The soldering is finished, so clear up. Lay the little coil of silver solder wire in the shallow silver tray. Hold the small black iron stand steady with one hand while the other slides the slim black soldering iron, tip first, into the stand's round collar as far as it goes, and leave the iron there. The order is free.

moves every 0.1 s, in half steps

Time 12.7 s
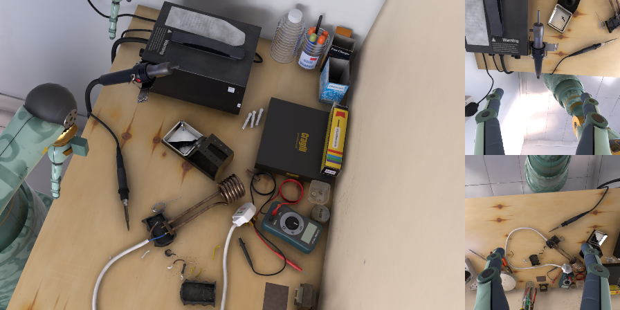C561 R459702349500600500521500598083t500451596i500549597e424668297 L471702432500600500479500402083t500550596i500451597e429671477

R498498498 L498498498
hold
hold
L496498500
hold
R496500500
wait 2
R498498498
Rt500501500i500499500 Lt500499500i500501500
R498500498498496496500t500509500i500488500 L500502492500508500500t500491499i500511497
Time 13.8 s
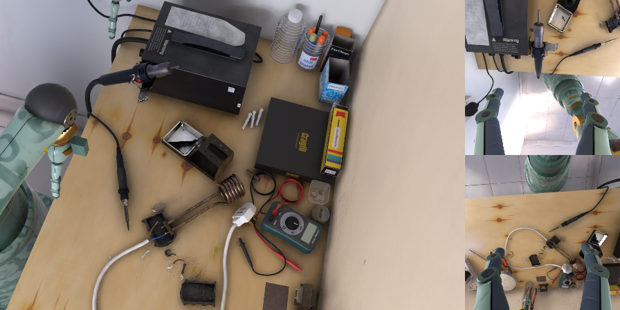C561 R459702349500600500521500598083t500451596i500549597e424668297 L471702432500600500479500402083t500549596i500451597e429671477

R502500498492490492500t500512500 L505506482500520500500t500488496i500512496e520500487
R506502496484480486500t500511500i500489500 L515514464500538500500t500488494i500511494e531498479
R510506496477470481500t500509499i500490499 L522524447500558500500t500491492i500512490e543490465
R512508496471464477500t500507500i500489500 L526528435500570500500t500487491i500511491e547482455
R514508494467460473500t500506500 L528530429500578498500t500489493i500511493
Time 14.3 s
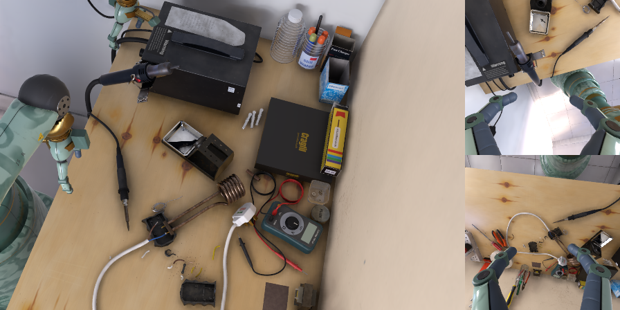C561 R461704349516598485501515599055t500466596i500532597e425667300 L476707421499600500441500419051t500532589i500470588e437669470

R514508494467458473500t500505500i500495500 L530532427500580498500t500491496i500510497
R514508494467458473500t500506500i500497500 L532532427500580500500t500493498i500510499
R514508494467458473500t500501500i500491499 L530534429500580500500t500487499i500506500
R514508494467458473500t500512498i500474492 L530538429500580500500t500484496i500507497
R514510494469458471500t500501500i500501500 L528546433500576500500t500497500i500505500e544516437
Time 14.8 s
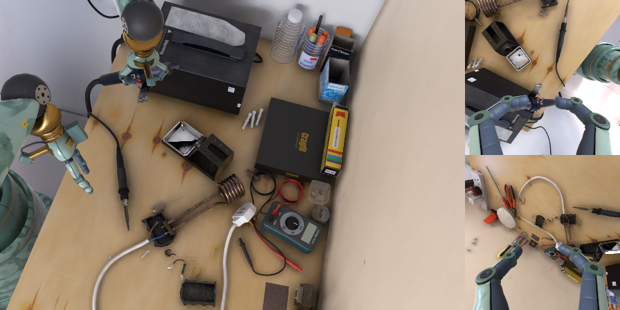C561 R466706347545584470475545586041t500472597i500524597e425666301 L484715404500600500403500474026t500518584i500481585e451670454

R514510494469458471500i500507501 L526558439500570500500t500502500i500503499e540524439
R512508492467460473500 L522572443500564500500t500502500i500512495e536534443
R514508494467460473500t500498500e492502490 L522582447498560500500t500500501i500502501e536544445
R516508494467458473500 L522586449498558500500t500499500i500503500e530550445
R516510494467458471500 L520588449500558498500t500491496i500510496e528554439
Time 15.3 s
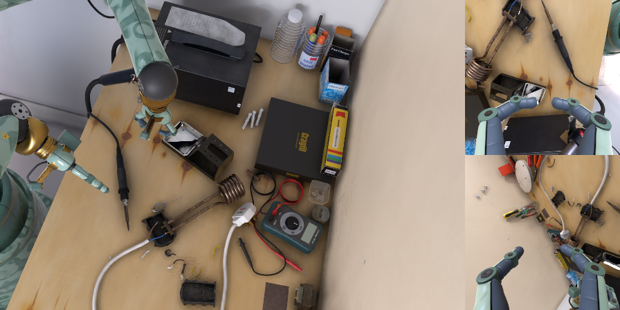C561 R471708345576559472462575554042t500473596i500526597e423667298 L492734387499600500406499535014t500514584i500490583e460680439

R514510492467458471500 L520588449500558498500t500499500i500498501
R514508492467458473500 L522586449500558500500
R516508492469460473500 L521584451500558500500
R516508492471462473500 L519580453500554500500
R512506496475468479500 L515566464500544498500i500498501
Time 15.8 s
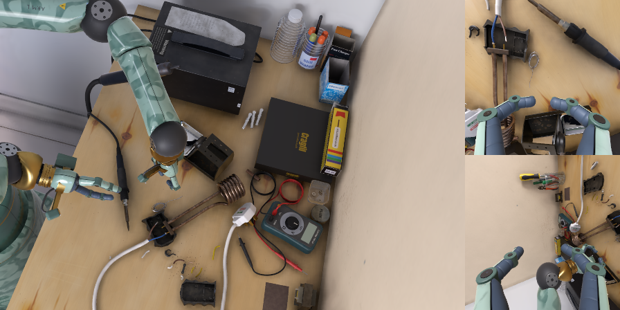C561 R477711343596528494473596511042t500473596i500526597e419672291 L499760372500600500442499581015t500513584i500488584e464696421

R508504498482478485500e485528474 L511544474500532498500
R504500500490488490500e491530482 L506524488500518500500
L500508496
hold
R498498502500500500500
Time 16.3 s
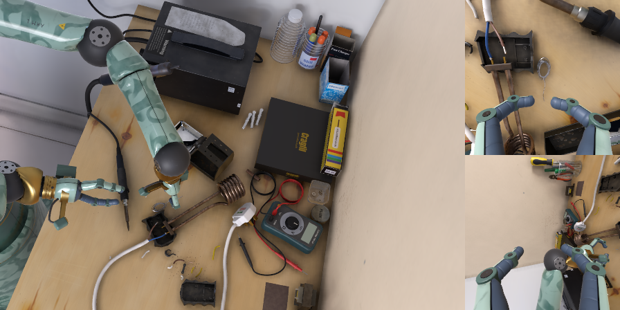C561 R478711342598521503479598500042t500473596i500526597e417676287 L500767368500600500455500589016t500513584i500487585e463702415

hold
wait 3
R496496504 L496496504
hold
hold
hold
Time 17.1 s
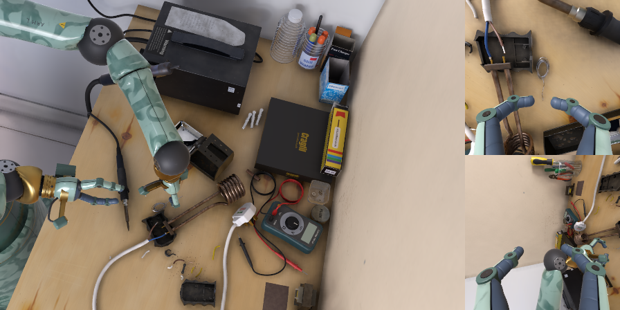C561 R478711342598521503479598500042t500473596i500526597e416676287 L500767369500600500455500589016t500513584i500487585e463702415

L498506502500502500500
L498518502
L498530502498502500500
L500536502498504498500
L500534502
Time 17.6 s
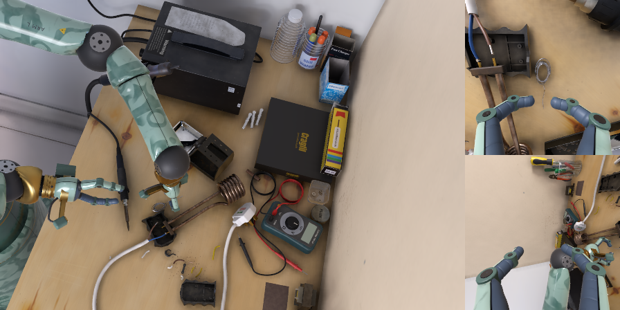C561 R478711342598521503479598500042t500473596i500526597e417676287 L501773369500600500457500590016t500513584i500487585e462706414

L498530500e493518480
L496520502
L496510502500500500500
L496504502
hold
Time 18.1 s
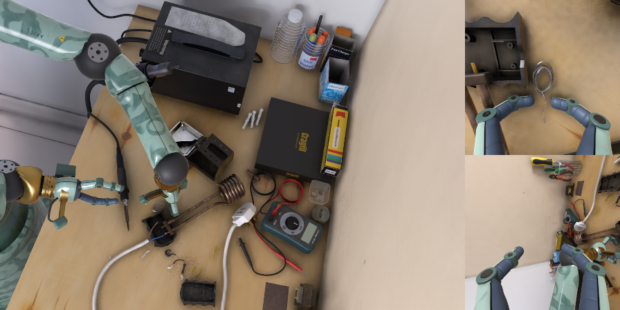C561 R478711342598521503479598500042t500473596i500526597e417676287 L501778369500600500457500590016t500513584i500487585e462708412

L498498502
hold
Lt500495500i500505500
hold
Lt500495500i500505500
Lt500497500i500505500
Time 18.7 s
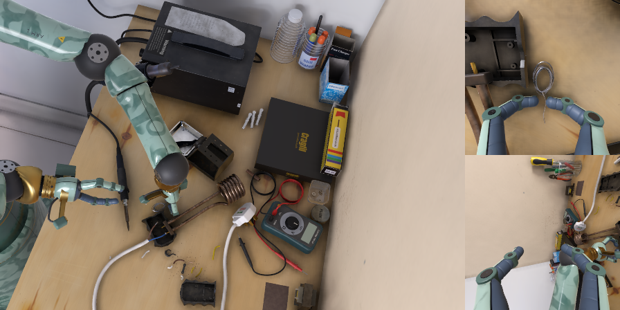C561 R478711342598521503479598500042t500473596i500526597e417676287 L501778369500600500457500590006t500509584i500492585e462708412

Lt500497500i500505500
Li500505500
Lt500497500i500505500
Lt500497500
Lt500499500i500501499
Lt500499499i500504497
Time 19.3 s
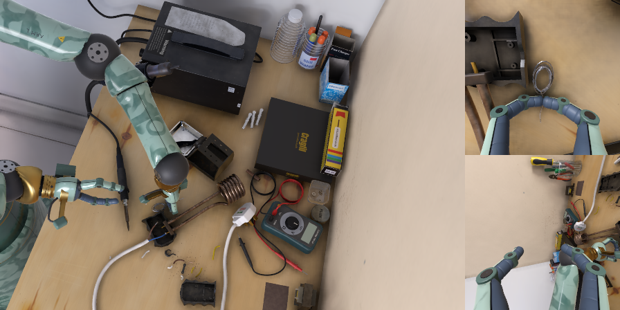C561 R478711342598521503479598500042t500473596i500526597e417676287 L501778369500600500457500590000t500505584i500496585e462708412

Lt500497497i500508494
Lt500495496i500509493
Lt500498498i500505497
Lt500498499i500504498
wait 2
L496496502
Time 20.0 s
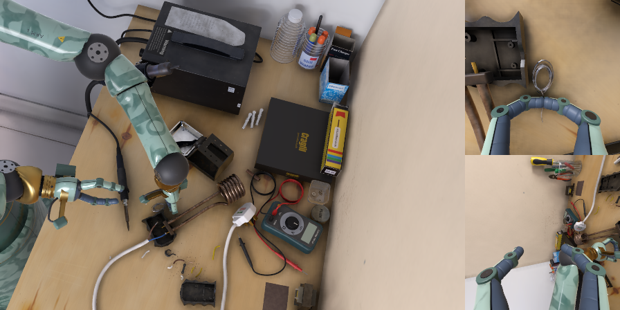C561 R478711342598521503479598500042t500473596i500526597e417676287 L501778369500600500457500590000t500505583i500498584e462708412

L496490502
L498476502
L498462504t500497498
L494454514500504500500
L489452528500508500500
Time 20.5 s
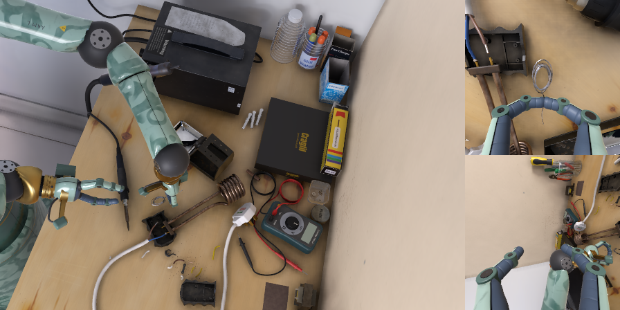C561 R478711342598521503479598500042t500473596i500526597e416676287 L500770371500600500459500591000t500505584i500499584e463704415

L482462553500512500500
L476476577500518500500e500468580
L473486591500524500500
L475494597500524500500
L487498592500522500500
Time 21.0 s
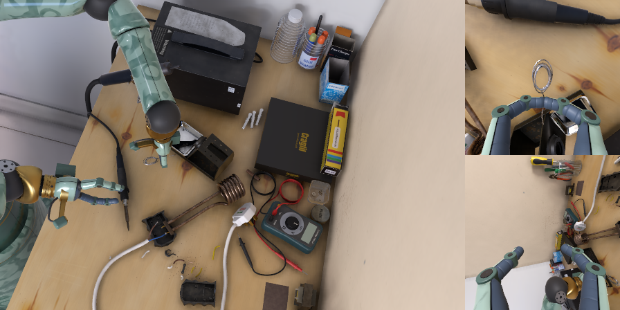C561 R478711343598521503479598500042t500473596i500526597e417676287 L495765392500600500477500597000t500505584i500499584e462696438

L507500584500520500500
L526504573500518500500
L542506563500516500500
L543506545500512500500e502508494
L537508527500508500500
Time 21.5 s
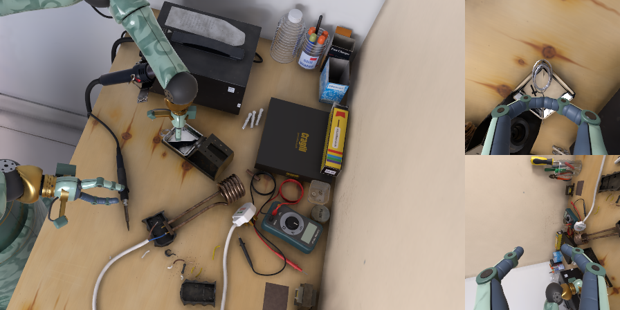C561 R478711343598521503479598500042t500473596i500526597e417676287 L504767409500600500491500600000t500505584i500499584e459697447

L526506511
L514504500
L506502498
hold
hold
L496498498
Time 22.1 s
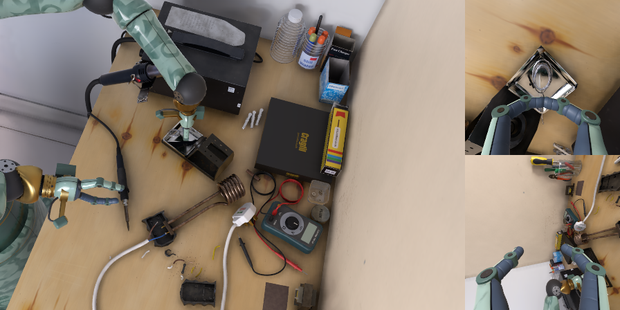C561 R478711343598521503479598500042t500473596i500526597e417676287 L507768409500600500492500600000t500505584i500499584e460699444

hold
L500504500500502500500
L502510500
L504518500502502500500t500496497i500503499
L504522500502502500500
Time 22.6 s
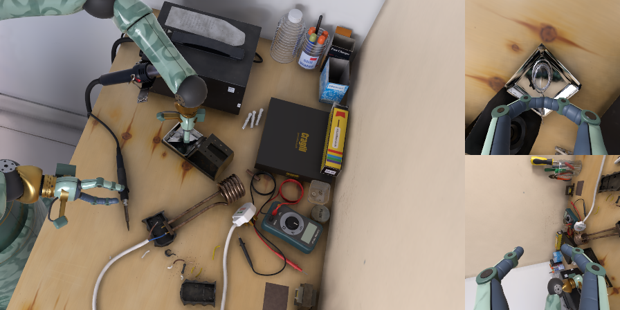C561 R478711343598521503479598500042t500473596i500526597e417676287 L508771409500600500493500600000t500505584i500499584e460701442

L502522500
L500518500
L498514500
L498508500
hold
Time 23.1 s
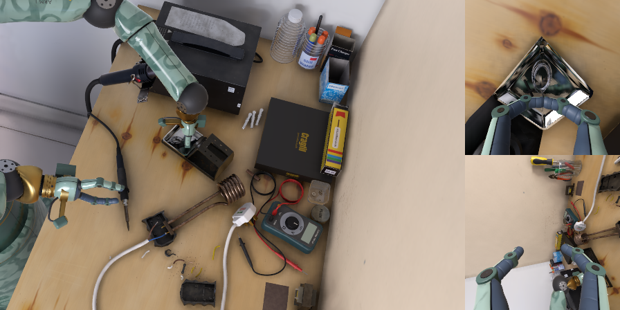C561 R478711343598521503479598500042t500473596i500526597e417676287 L509776409500600500494500600000t500505584i500498584e461704440

hold
hold
hold
hold
L496498500
hold
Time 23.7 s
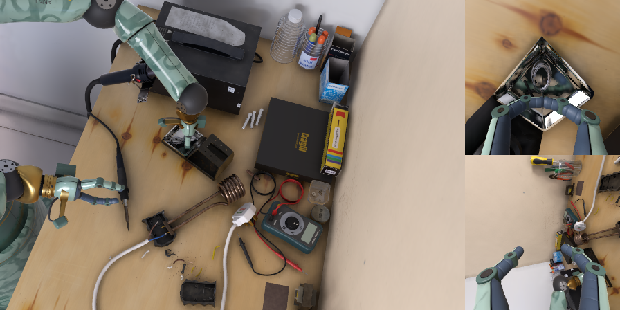C561 R478711343598521503479598500042t500473596i500526597e417676287 L508776409500600500494500600000t500505584i500498584e461704440

hold
Lt500497498
Lt500499499i500501500
Lt500501500i500499500
Lt500503500i500497500
Lt500506500i500494500
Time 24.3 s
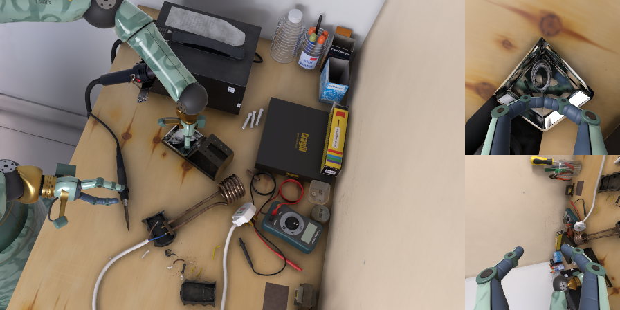C561 R478711343598521503479598500042t500473596i500526597e417676287 L508776409500600500494500600000t500505584i500498584e461704440

Lt500510500i500487500
Lt500506500i500490500
hold
Li500498501
hold
hold
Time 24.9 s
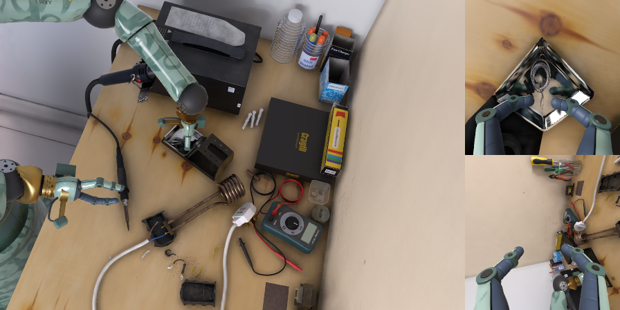C561 R478711343598521503479598500042t500473596i500526597e417676287 L508776409500600500494500600016t500514584i500487585e461704440

L498496500
L496494500t500500501
L494486500
L492476502
L484460500500504500500
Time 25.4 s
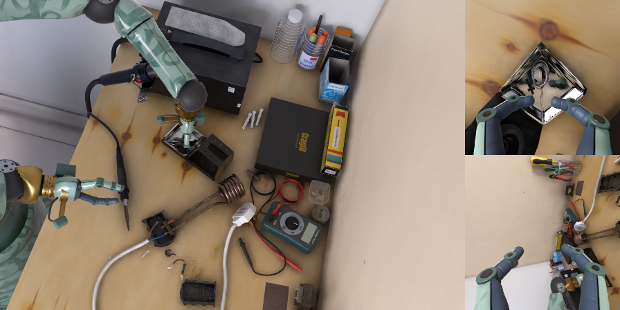C561 R478711343598521503479598500042t500473596i500526597e417676287 L508773409500600500494500600016t500514585i500487585e460703442

L476448495500508500500
L465444477500512500500
L459450463500516500500e500462504
L463464463500516500500e504472494
L473478471500512500500
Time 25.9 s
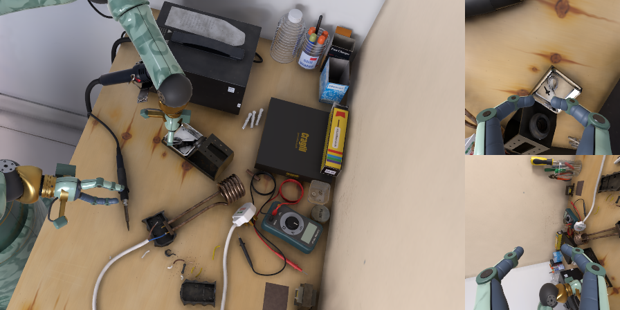C561 R478711343598521503479598500042t500473596i500526597e417676287 L499761402500600501507499600016t500514585i500487585e460693446

L486488484
L494494494500502500500
hold
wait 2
Lt500504504i500496504
Lt500514511i500485511
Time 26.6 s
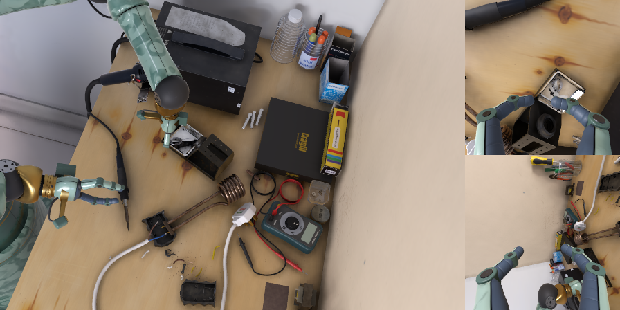C561 R478711343598521503479598500042t500473596i500526597e417676287 L498760400500600501508499600019t500515587i500486587e460693445

Lt500526512i500472512
Lt500529508i500469508
Lt500521502
Lt500513499i500487499
hold
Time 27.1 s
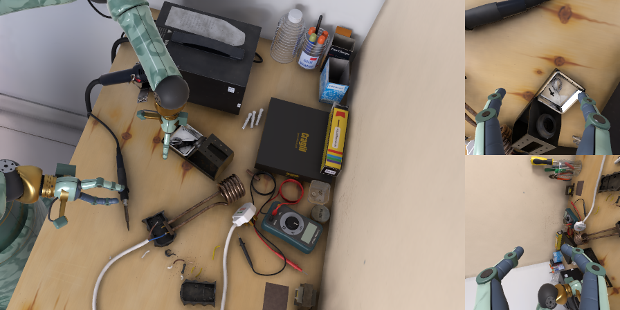C561 R478711343598521503479598500042t500473596i500526597e417676287 L498760401500600501508499600083t500548597i500452597e460693445

hold
L490498496500508500500t500497500i500506500
L480498491500518500500t500488500i500512500
L469498483498532498500t500488500
L459498477498544498500t500489499i500510499
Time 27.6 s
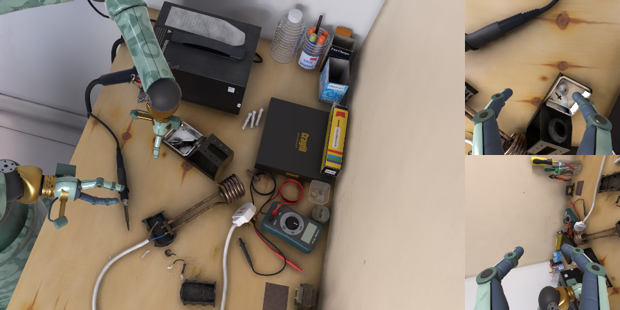C561 R478711343598521503479598500042t500473596i500526597e417676287 L493760398501600500526500597066t500538597i500462597e459693446

L457500475496550496500t500493500i500511500
L459502477492550492500t500495500i500511500
L461504481488550490500t500495500i500511500
L465506483486552488500t500495500i500505500e493500518
L468506485486552488500t500494500i500504500
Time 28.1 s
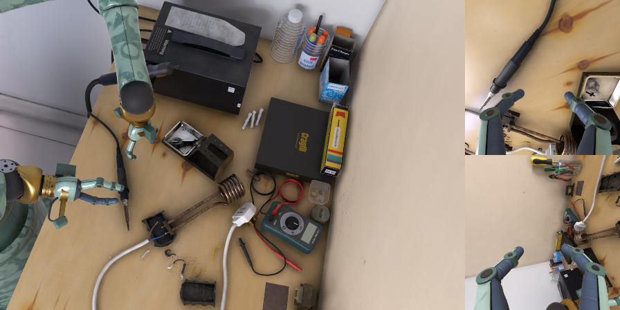C561 R478711343598521503479598500042t500473596i500526597e416676287 L484761392506599489568504573045t500530597i500475597e458693450

L467504483486550488500t500493500
L467506483486550486500t500496499i500514497
L468506485486550486500t500499500i500501500
L470504485486548488500t500491498i500512497
L472504485486544490500t500499500i500495501
